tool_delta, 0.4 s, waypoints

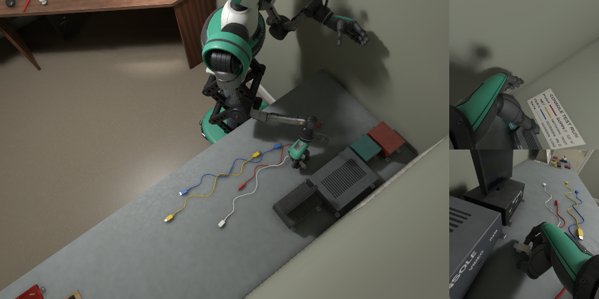R 286 1446 508, 26 91 -33, -82 3 -57, 6, tips 18 32 106, 18 61 108, 6 45 63, -10 43 56, -22 42 51. L 453 1029 879, 20 12 -97, -97 -11 -22, 96, tips 15 12 123, 21 -106 124, 4 -106 125, -13 -107 122, -28 -104 102. Base. Camera 1465, -5 92 38, 100 6 0

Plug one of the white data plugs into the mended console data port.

R514500507500500500494t500503498i501494497m500500500r500500500l501499500 L500500500500499500500 B500500500
